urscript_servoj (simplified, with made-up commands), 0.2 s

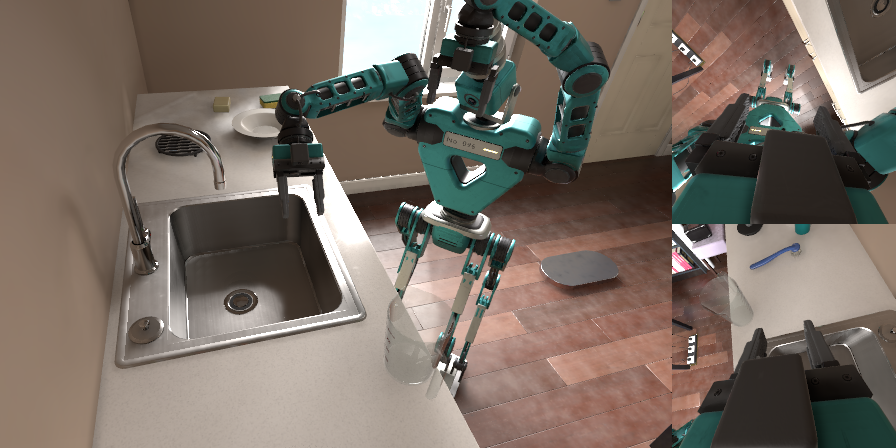R joints 136 -15 139 68 89 70 97, 656 -189 1161, 61 51 -61, 65 -76 1, 55. L joints 155 -4 -115 48 -23 115 -127, 347 -17 1308, 0 0 -100, 0 -100 0, 94. Torso joints 136. Camera 1231 167 1665, -70 -35 -62, -48 88 5
right: servoj([2.3698, -0.2667, 2.4193, 1.1875, 1.5616, 1.2202, 1.6890])
right: rq_move(107)
left: servoj([2.7078, -0.0734, -2.0068, 0.8402, -0.4014, 2.0086, -2.2147])
left: rq_move(0)
set_torso([0.136])

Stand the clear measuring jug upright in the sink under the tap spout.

right: servoj([2.2798, -0.2846, 2.3970, 1.0658, 1.6399, 1.3003, 1.6522])
